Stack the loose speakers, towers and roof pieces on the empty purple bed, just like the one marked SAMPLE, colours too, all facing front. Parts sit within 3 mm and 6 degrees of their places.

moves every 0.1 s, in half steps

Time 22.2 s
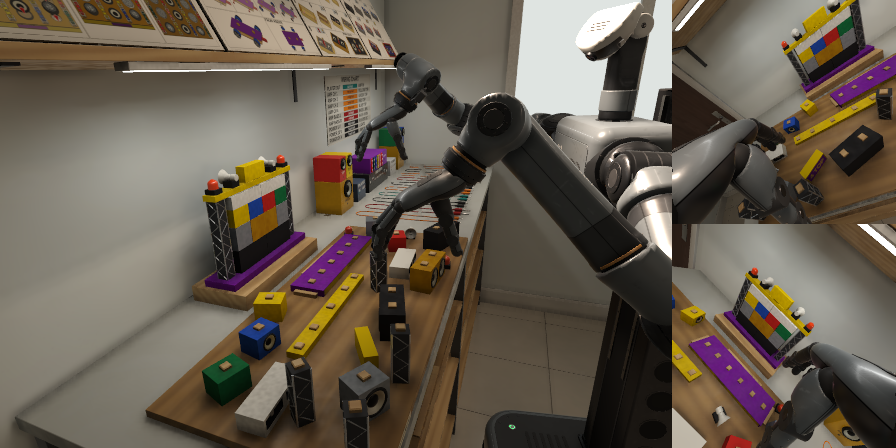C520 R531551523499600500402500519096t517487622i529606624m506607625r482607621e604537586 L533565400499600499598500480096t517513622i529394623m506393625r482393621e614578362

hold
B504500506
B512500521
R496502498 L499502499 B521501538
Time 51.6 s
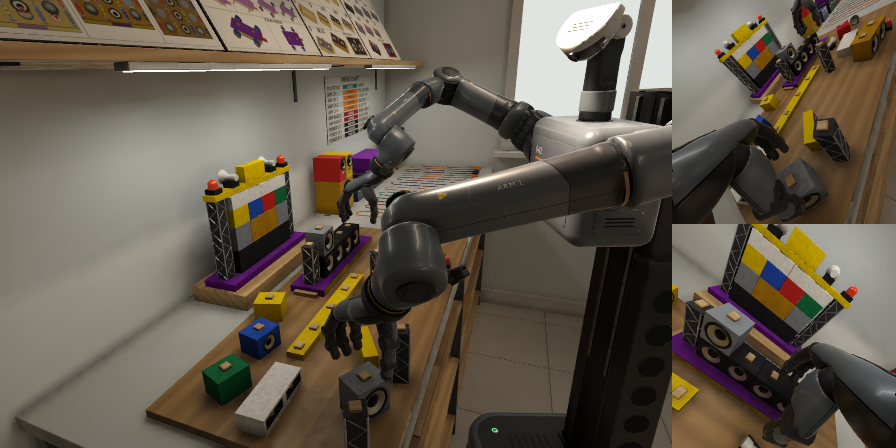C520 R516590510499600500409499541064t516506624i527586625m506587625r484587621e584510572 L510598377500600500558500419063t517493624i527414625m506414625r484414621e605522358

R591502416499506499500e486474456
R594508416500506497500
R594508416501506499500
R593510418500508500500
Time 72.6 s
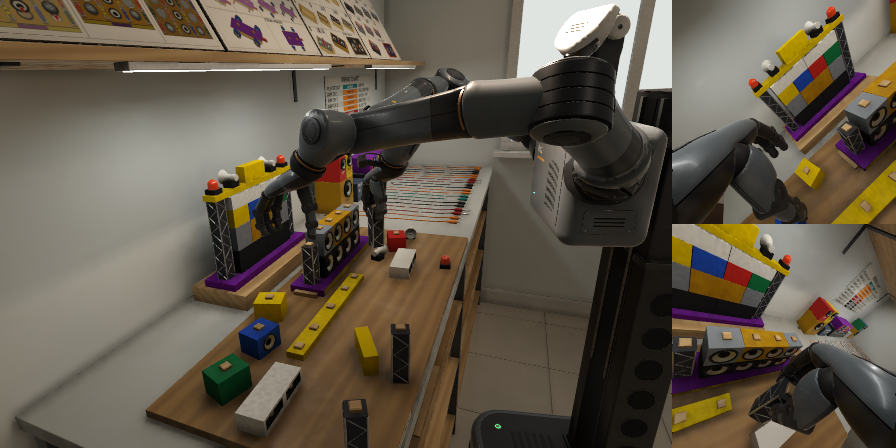C520 R523579489498600500471499596025t517528623i525568625m506570624r486563621e576511536 L477568445500600500585501447073t517498624i528409625m506409625r483409621e575510382

B500500435
B500500440
L502498496 B500500450
B499500463
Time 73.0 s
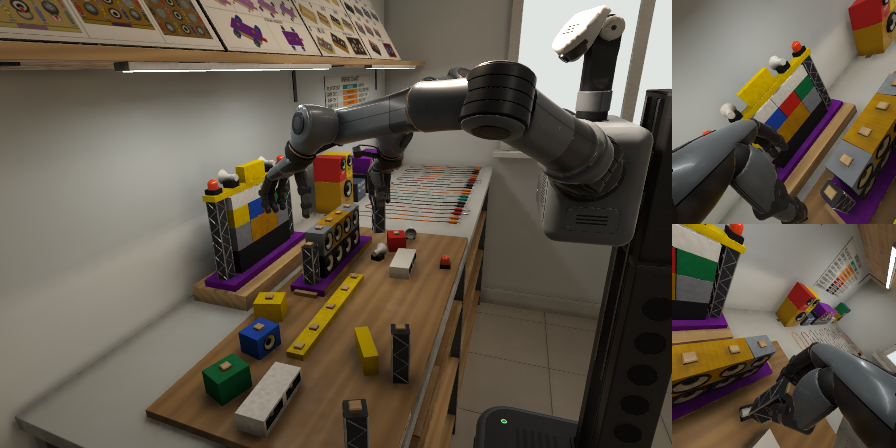C520 R527579512498600500488499599025t517528623i525568625m506570624r486563621e588511549 L474568476500600500574500433073t517498624i528409625m506409625r483409621e559510398

B499500480
R502500496 L500498494
R500500494 L500500492
hold
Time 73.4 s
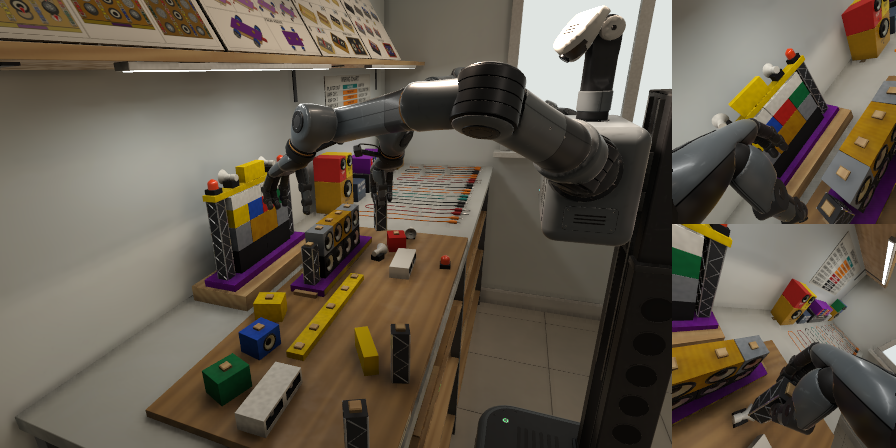C520 R528579514498600500491499600025t517528623i525568625m506570624r486563621e591511551 L474568479500600500573501432073t517498624i528409625m506409625r483409621e557510402

hold
hold
hold
R500498500 L501498501
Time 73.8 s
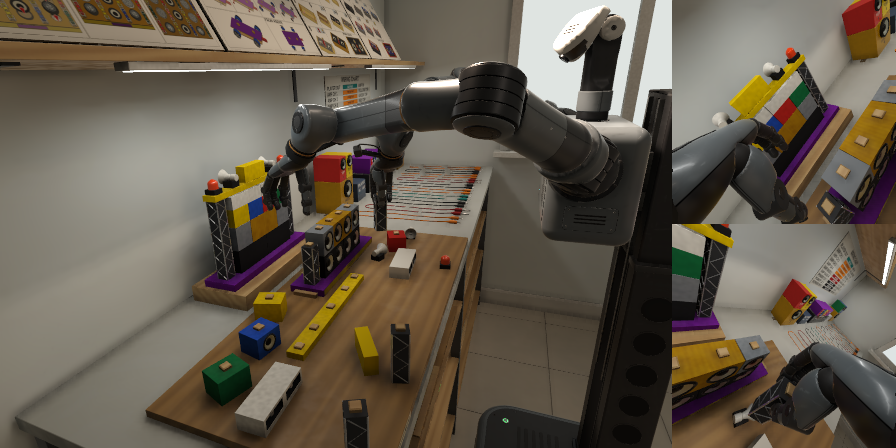C520 R528579514498600500490499600025t517528623i525568625m506570624r486563621e591511551 L474568479500600500573501432073t517498624i528409625m506409625r483409621e557511401

hold
hold
hold
L499494496500496500500
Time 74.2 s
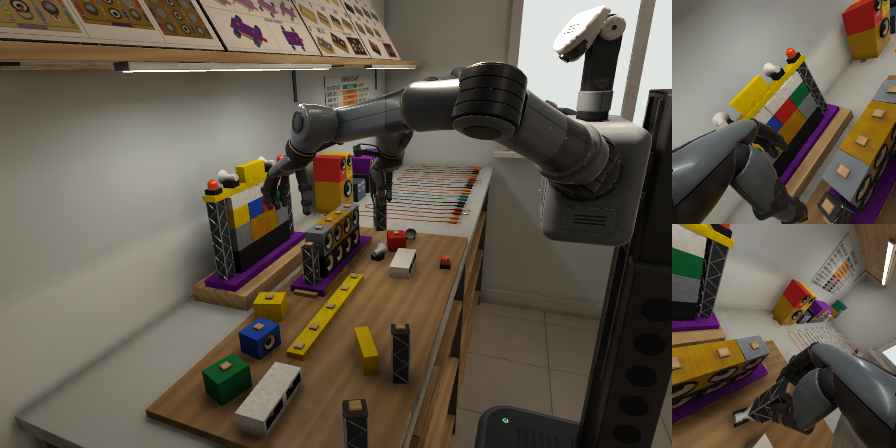C520 R528579513498600501490499600025t517528623i525568625m506570624r486563621e591511551 L474568479500600500573501432073t517498624i528409625m506409625r483409621e557511401

L496494487500492500500
L490512469500484500500
R500496500 L483536453500476500500
R499484501500498500500 L475556436500466500500
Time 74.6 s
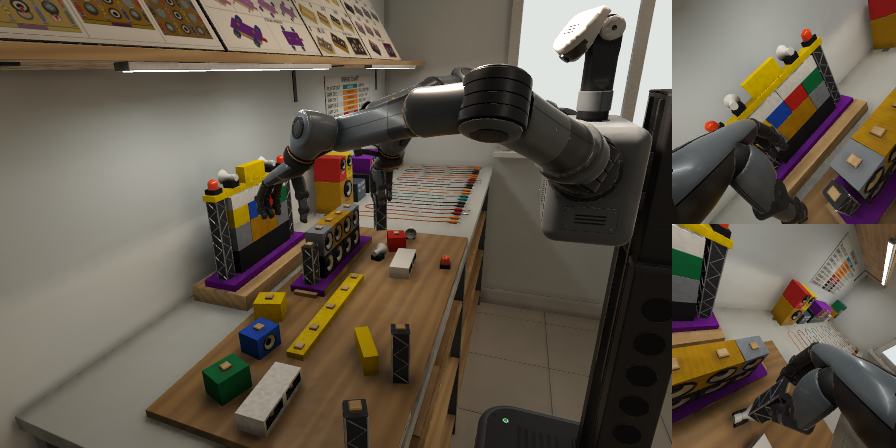C520 R528579514498600501490499600025t517528623i525568625m506570624r486563621e591511551 L472571473500600500581501441073t517498624i528409625m506409625r483409621e558511399

R497468506500494500500 L471568426500460500500
R490456521500480500500 L470572421501458501500e503514486
R482452536500462500500 L471570420500456500500
R475452552500448500500 L472564427499458501500
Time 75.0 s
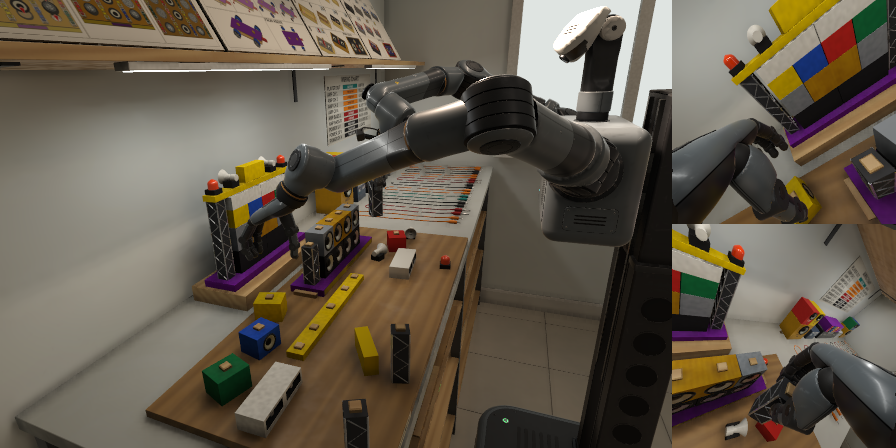C520 R526570518498600501475499597025t517528623i525568625m506570624r486563621e595507556 L465587455500600501595500470073t517498624i528409625m506409625r483409621e558515396

R467454561500440500500 L476562437499464501500e493534487
R464456567500436500500 L486556459500478500500e492532491
R466458566500434500500 L492548477500488500500e492520500
R467470561500436500500 L496532493e493510504
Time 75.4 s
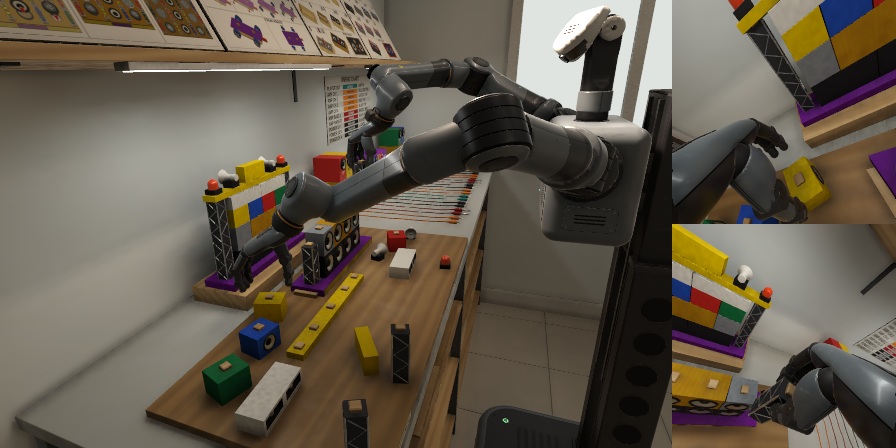C520 R517559533499600500428499569025t517528623i525568625m506570624r486563621e605504571 L461600445500600500599500489073t517498624i528409625m506409625r483409621e557521394

R469490560500440500500 L500518500
R473524550500450500500 L501510501
R481556538499464501500
R488578519499480501500 L500502500
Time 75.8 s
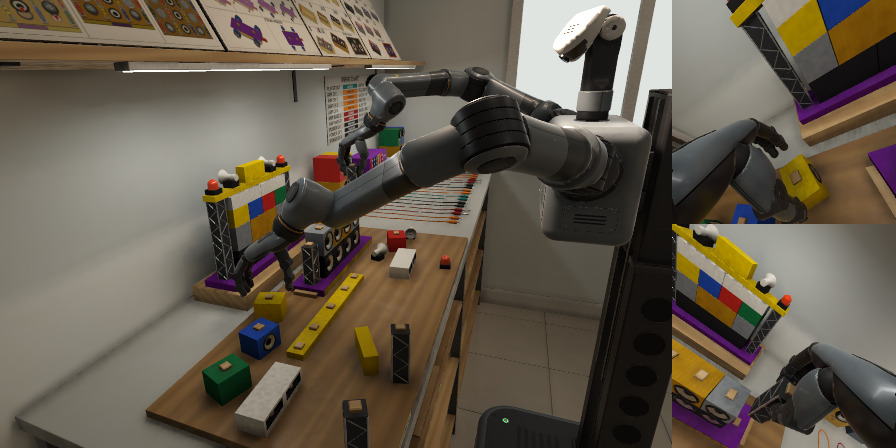C520 R512567543499600500409499542025t517528623i525568625m506570624r486563621e610511582 L461602446500600500599500489073t517498624i528409625m506409625r483409621e556522395

R494588508500490500500
R499590501
R500586500
R501572499
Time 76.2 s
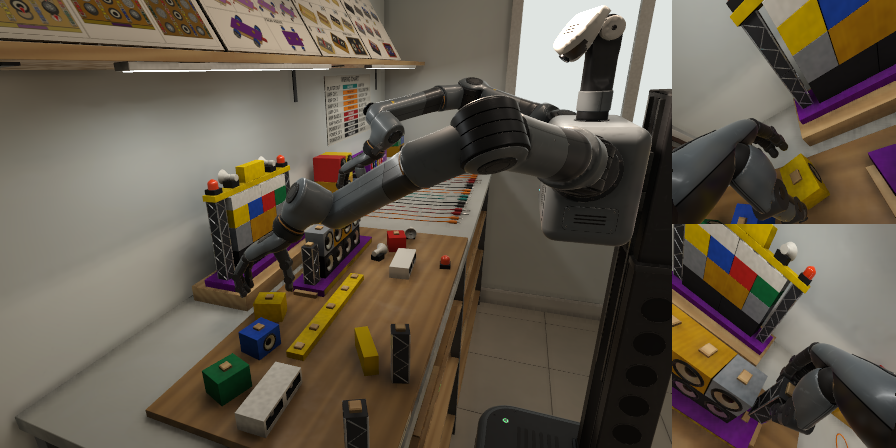C520 R511586544500600500408500539025t517528623i525568625m506570624r486563621e608518584 L461602445500600500599500489073t517498624i528409625m506409625r483409621e556522395

R503554500
R501532501
R500518500
R500508500
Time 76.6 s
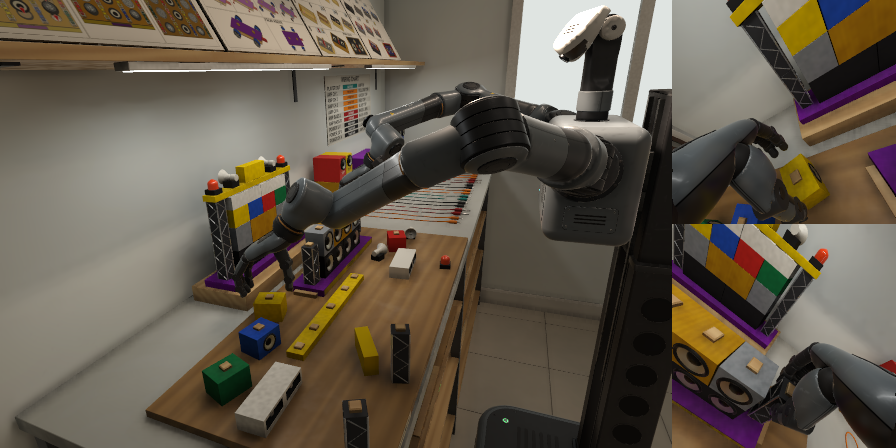C520 R511592544499600500408499539025t517528623i525568625m506570624r486563621e606521584 L461602445500600500599500488073t517498624i528409625m506409625r483409621e556522395

hold
hold
R500500500
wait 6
R500500497
hold
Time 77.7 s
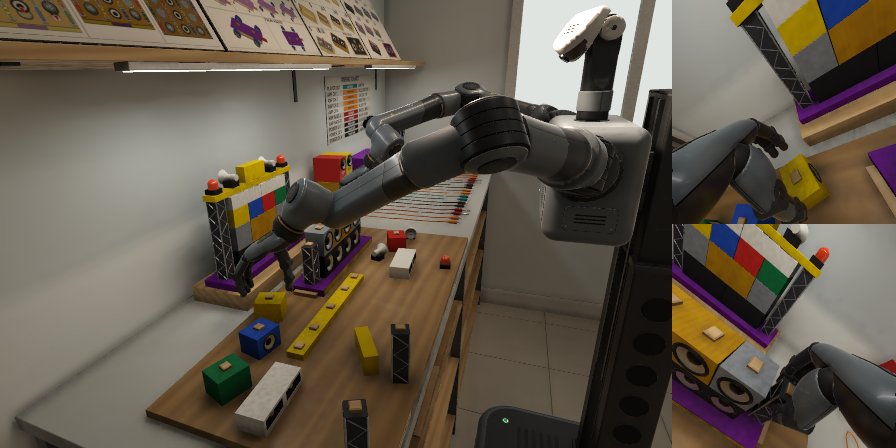C520 R511593543499600500408499539025t517528623i525568625m506570624r486563621e606522584 L461602445500600500599500488073t517498624i528409625m506409625r483409621e556522395

R500500500
hold
R501500499 L500506500
R502502496500502503500e496492493 L499518499500498503500
R503504494501504504500 L499530499
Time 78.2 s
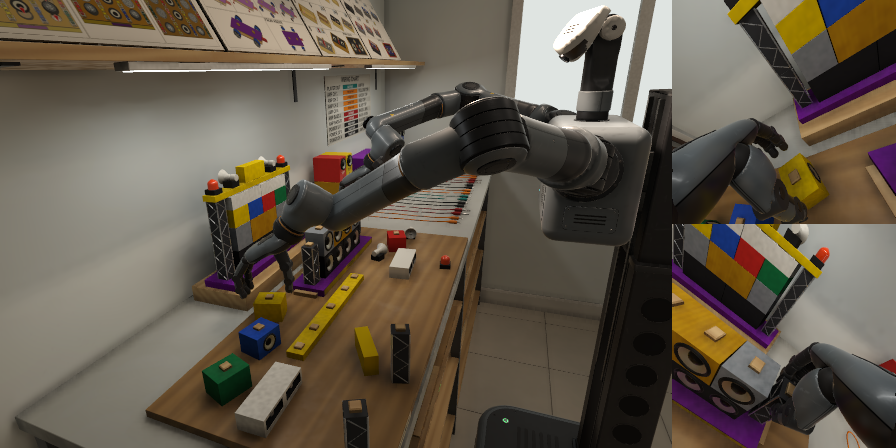C520 R511593543499600500408499540025t517528623i525568625m506570624r486563621e606521584 L461604445499600500599501489073t517498624i528409625m506409625r483409621e555522395

R503504494 L500538497
R502508496 L499536499t500497500i500505500m500505500r500504500
R501512499 L500530500
R501514501 L501520501t500497500i500505500m500505500r500504500
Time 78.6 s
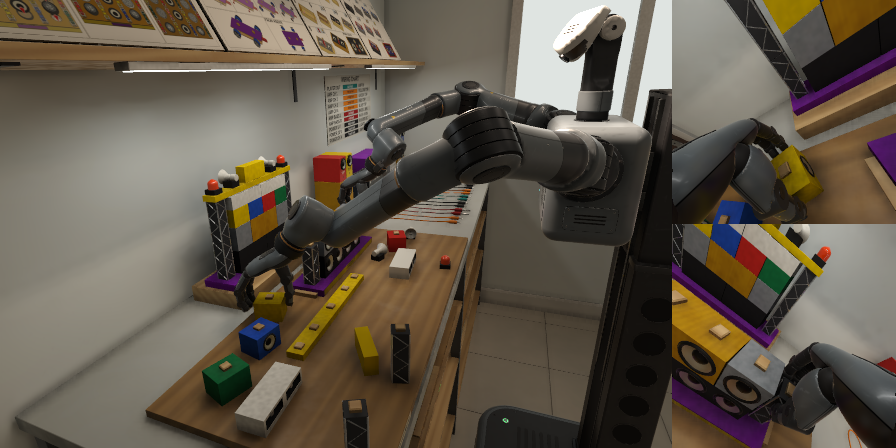C520 R512595542497600501409497541025t517528623i525568625m506570624r486563621e605521583 L461612445499600500599501489068t517496624i527413625m506412625r484412621e554526396

R500512500 L501508501t500497500i500505500m500505500r500505500
R501508499 Lt500497500i500505500m500505500
L501500499t500497500i500505500m500505500r500505500
R500500500 Lt500497500i500505500m500505500r500505500
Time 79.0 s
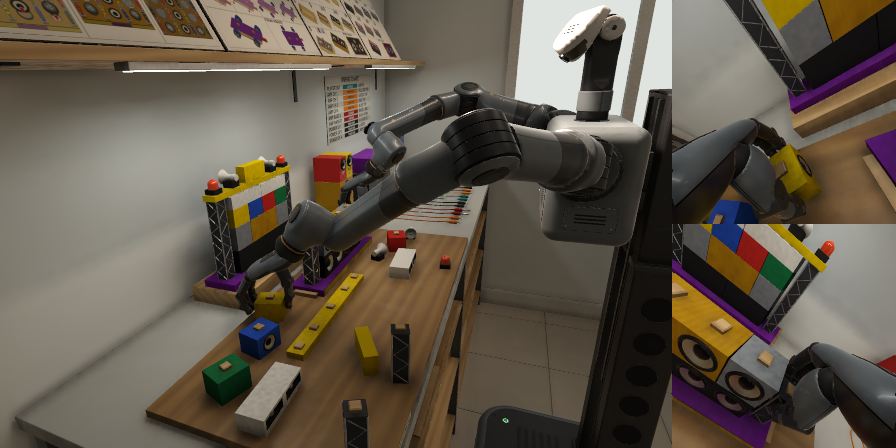C520 R512597542497600501409497541025t517528623i525568625m506570624r486563621e605522583 L461613445499600500599501489059t517493624i527418625m506418625r484417621e553526396

Lt500501500i500501500m500506500r500505500
Lt500496500i500502500m500501499r501506500
Lt500488500i500505500m500501499
Lt501480499i499509499m500503499
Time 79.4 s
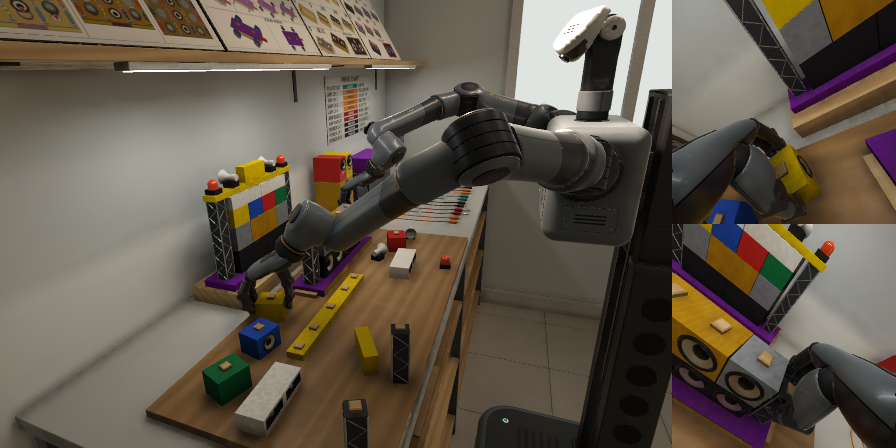C520 R512597542497600501409497541025t517528623i525568625m506570624r486563621e605522583 L461613445499600500599501489057t517493624i527419625m506419625r485423621e553526396

Li499510499m500505499
Lt502482498i499512499m500508499r500502500
L499498499
hold
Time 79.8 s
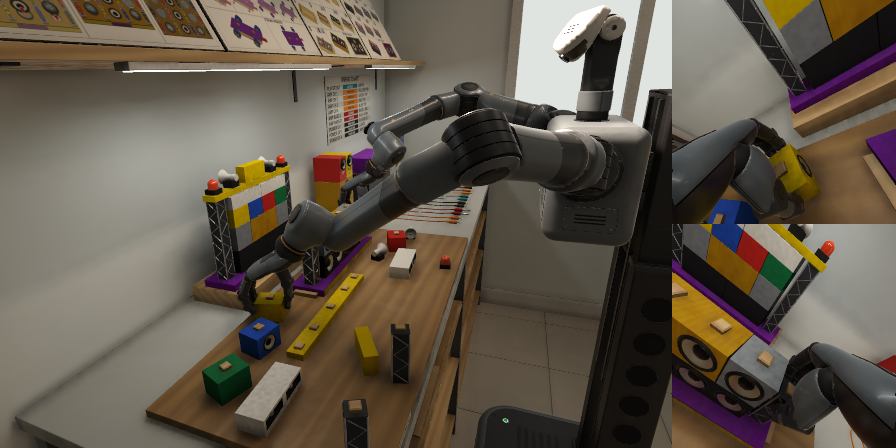C520 R512597542497600501409497541025t517528623i525568625m506570624r486563621e605522583 L461613445499600500599501489055t517491624i527420625m506419625r485425621e554526396

hold
hold
Rt502508498i500495499m500496499 L500482500
R500498500t499500500i500499500m500499500 L500460500
Rt500499500i500501500m500501500r500501500 L500432503e514470495
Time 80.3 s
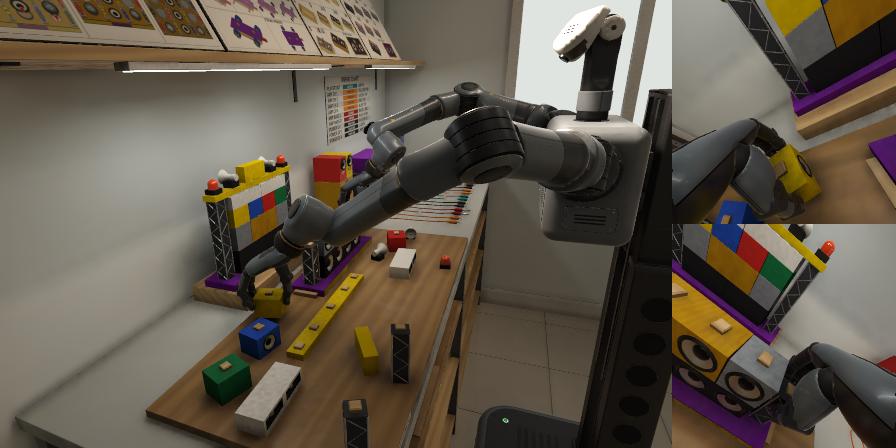C520 R512597542498600501409497541026t517527623i526569625m506570625r486563621e605522583 L461609445498600500599502489055t517491624i527420625m506419625r485426621e555525395

Rt500499500i500502500m500502500r500502500 L503408506500502500500e520462492
Rt500499500i500503500m500503500r500503500 L508396514500510500500
R503496500t500498500i500503500m500503500r500504500 L516398529499518499500
R501484499t500492500i501506500m500506500r499511500 L526412547499530499500
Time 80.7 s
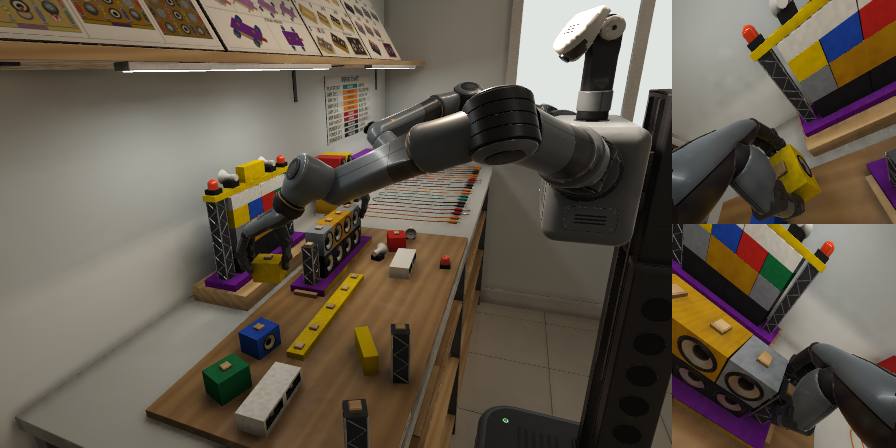C520 R512596542498600501409497541031t516525624i526572625m506573625r486566621e605521583 L462587448498600501598502482055t517491624i527420625m506419625r485426621e559518393

R500466500i500504500m500504500r499511500 L534432565499540499500
R507442499500498500500i500503500 L540454577500548500500
R517424495500494500500t500498500r500503500 L546470586500554500500e495486515
R533426485500488500500t500494500i501506500m500505500r499506500 L546478589499554499500e491486522
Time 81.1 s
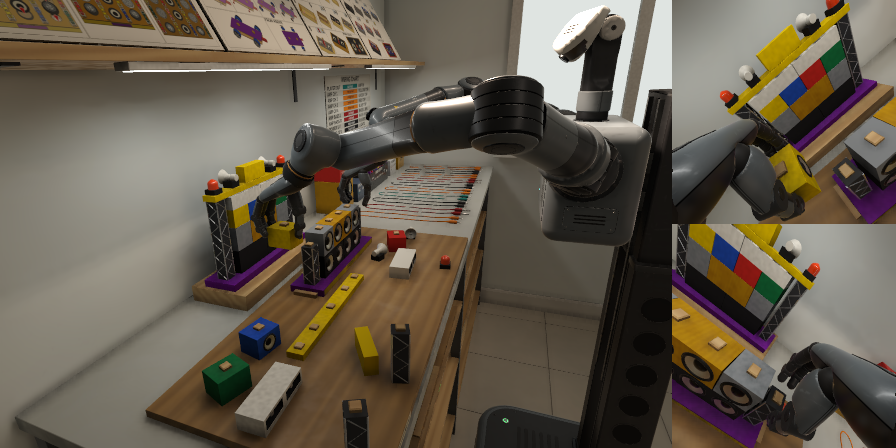C520 R513585541497600501408497539042t516518624i526576625m506577625r485577621e608517584 L471576464498600500586502449055t517491624i527420625m506419625r485426621e560514394

R551448479500480497500t500489500i501510500m500510500r499510500 L547480590499556499500e484492526
R570482472500472497500 L549482589500556500500e482494528
R583516465500466497500 L546482589501556499500
R586542465500466497500 L546482589501556499500
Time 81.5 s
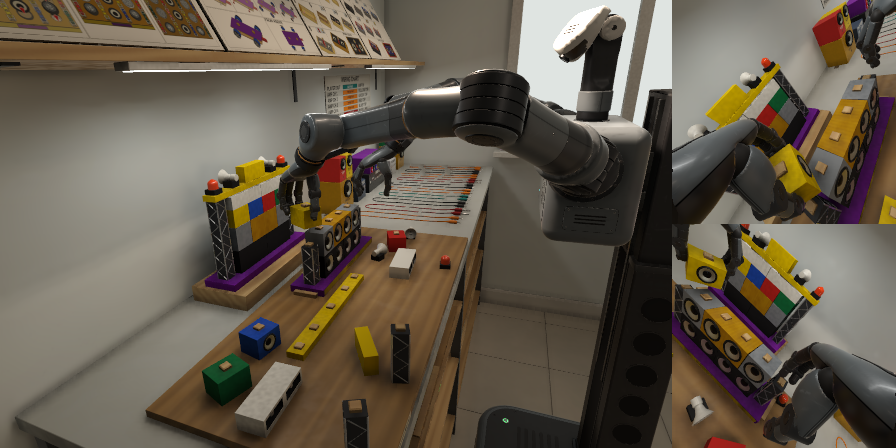C520 R526579536498600501403498523061t516508624i527585625m506586625r484586621e618514590 L480573482498600500561501421055t517491624i527420625m506419625r485426621e556513400

R577558468497470497500 L546484589500554500500
R557574476497478497500 L544482587500554500500e472504552
R536580485499486499500 L544482587500556500500e472506557
R517568492 L546482589500556500500e470510567
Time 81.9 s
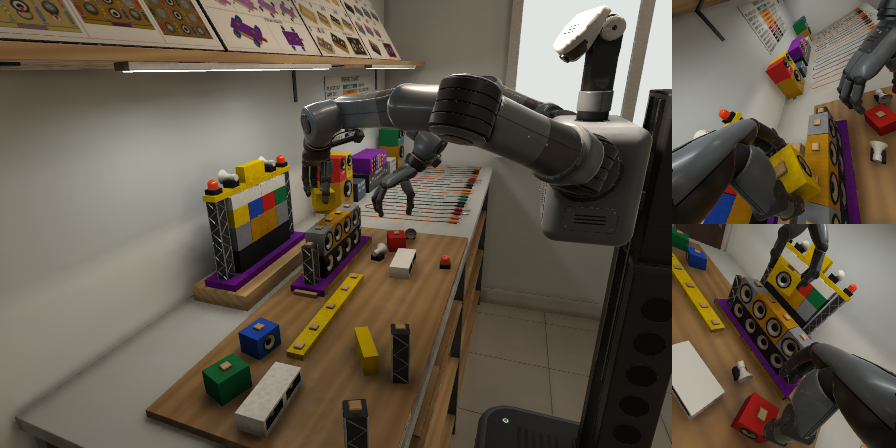C520 R541595530499600500400499502063t516507624i527586625m506586625r484586621e622518595 L492568504498600500518501402055t517491624i527420625m506419625r485426621e550514411

R506550497499498499500 L544484587499554499500e471514574
R501532499 L544482587500554500500e474516580
R500516500 L543486583501552499500e479516583
R501508501 L536500567501542499500
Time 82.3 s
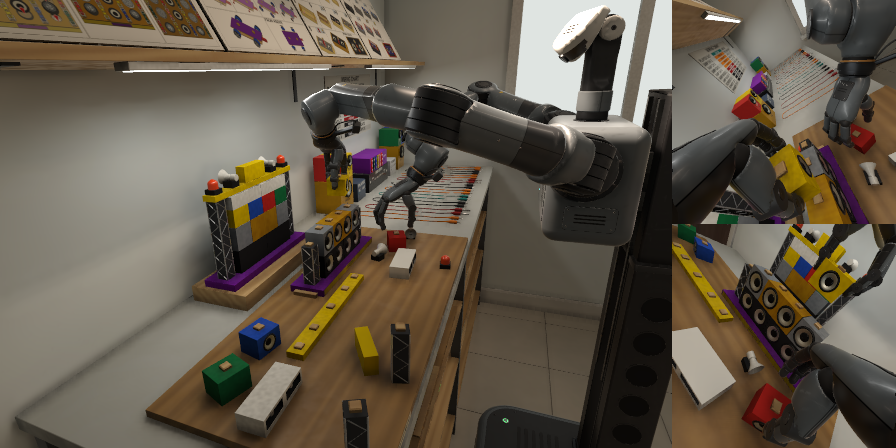C520 R542603529500600499400500501063t516507624i527586625m506586625r484586621e620521595 L501564523499600500476500403055t517491624i527420625m506419625r485426621e544517429

R501504501 L528518550500532500500
L516534529500518500500t503481499
L505542511500506500500
L501532501500502500500
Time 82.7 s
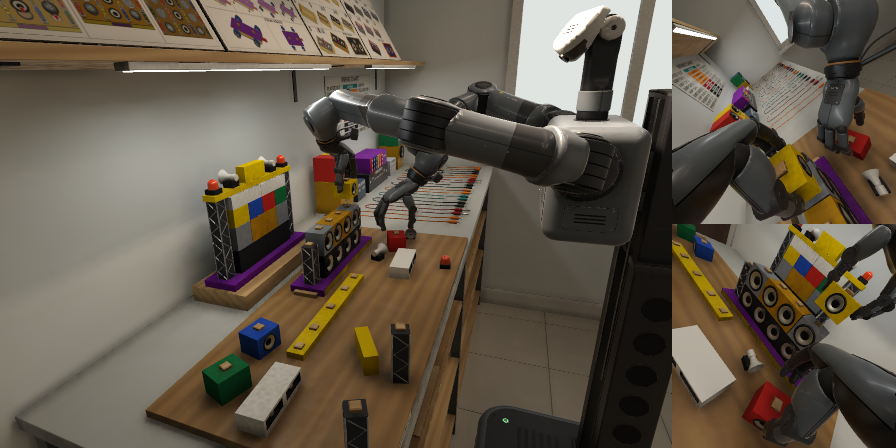C520 R542603530500600499400500501063t516507624i527586625m506586625r484586621e620522595 L505571531499600500461500408055t517491624i527420625m506419625r485426621e543522437

L501518499
L500510500
L500504500
hold
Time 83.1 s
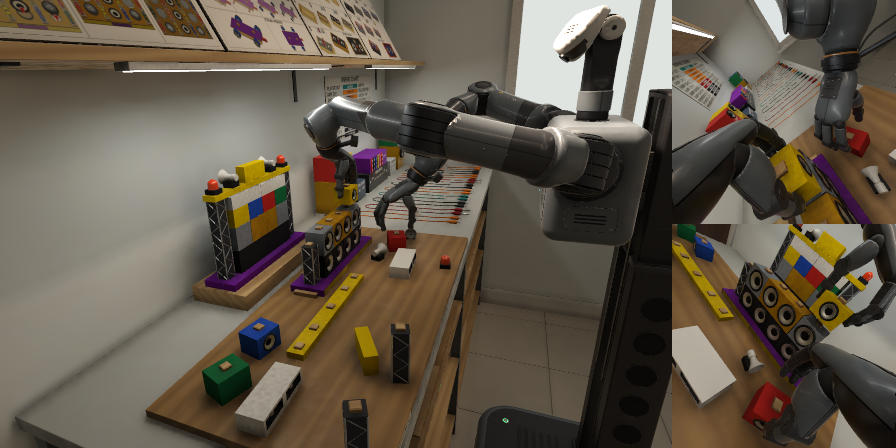C520 R542603530500600499400500501063t516507624i527586625m506586625r484586621e620522595 L505574531499600500461500408055t518491624i527420625m506419625r485426621e542524437

hold
L501506501501500499500
L501512504500502497500e500504508
L500516503500502497500e500502508
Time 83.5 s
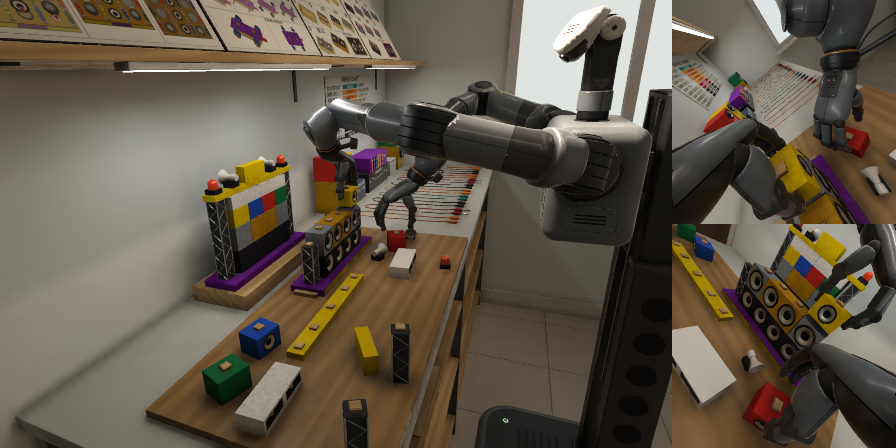C520 R542603530500600499400500501063t516507624i527586625m506586625r484586621e620522595 L506576531501600501460501408055t518491624i527420625m506419625r485426621e542524438

R500500500 L500516500
L501516499
L500512500t501481498i499511498m500506499
L500506500
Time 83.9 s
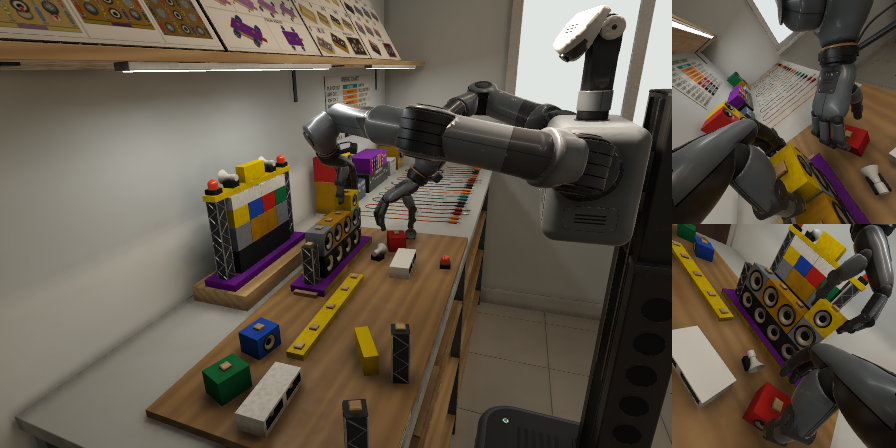C520 R542603529500600499400500501063t516507624i527586625m506586625r484586621e620522595 L506578531501600501460501408055t518491624i527420625m506419625r485426621e542525438

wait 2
Lt501486499i499508499m500505499
Lt500495500i500503500m500502500
L500502500t500501500i500499500m500499500r500499500
Lt500501500i500499500m500498500r500498500
Lt500501500i500498500m500498500r500497500
